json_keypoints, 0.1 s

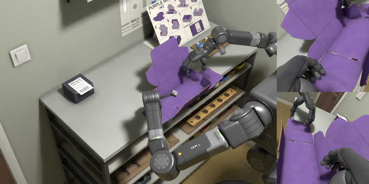R 484 -63 1004, -3 9 -100, 53 84 6, 64, tips 15 7 124, 21 86 125, 4 87 125, -13 87 122, -27 89 109. L 457 223 944, -13 -16 -98, -84 54 2, 59, tips 15 -10 125, 21 -86 126, 4 -82 126, -13 -83 121, -28 -85 110. Base. Camera -369 1063 2177, 55 -48 -68, -68 -74 -3
{"right": {"points": [486.6, -74.0, 1123.6, 461.1, -98.9, 1001.5, 506.0, -27.8, 1006.7], "thumb": [14.5, 7.2, 124.4], "index": [21.4, 86.1, 125.4], "middle": [4.2, 86.8, 125.3], "ring": [-12.5, 86.9, 121.6], "little": [-27.3, 89.3, 109.0]}, "left": {"points": [472.5, 242.2, 1061.7, 423.6, 245.0, 945.2, 490.0, 201.8, 943.2], "thumb": [15.1, -10.1, 124.6], "index": [21.2, -86.1, 125.8], "middle": [4.2, -82.5, 125.6], "ring": [-12.8, -83.2, 121.4], "little": [-27.6, -84.5, 109.7]}, "base": [0.0, 0.0, 0.000]}

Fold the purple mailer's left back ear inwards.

{"right": {"points": [485.6, -61.0, 1124.7, 467.6, -93.1, 1002.5, 500.2, -12.8, 1007.4], "thumb": [14.5, 5.7, 124.4], "index": [21.4, 87.9, 125.4], "middle": [4.2, 88.3, 125.3], "ring": [-12.5, 88.6, 121.6], "little": [-27.3, 90.1, 109.0]}, "left": {"points": [487.3, 252.9, 1055.9, 439.8, 244.1, 939.9, 508.7, 214.8, 938.0], "thumb": [15.1, -11.6, 124.6], "index": [21.3, -83.1, 125.8], "middle": [4.2, -82.0, 125.6], "ring": [-12.2, -81.2, 121.4], "little": [-27.2, -83.2, 108.7]}, "base": [0.1, 0.1, 0.000]}
